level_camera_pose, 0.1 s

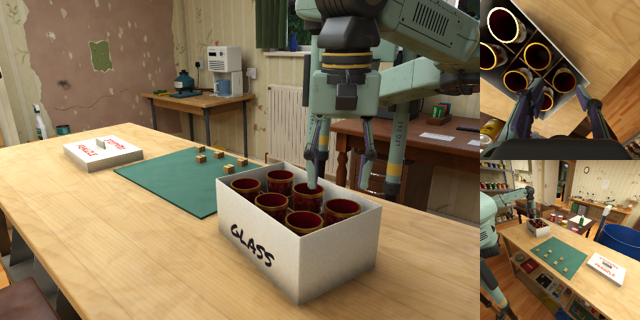R 138 195 468, 0 100 0, 97 0 -25, 58. Base. Camera 1208, -1 34 94, 100 3 0
R535549367500600500597500475058 B500500500

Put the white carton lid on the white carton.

R534549367500600500597500475058 B509483472
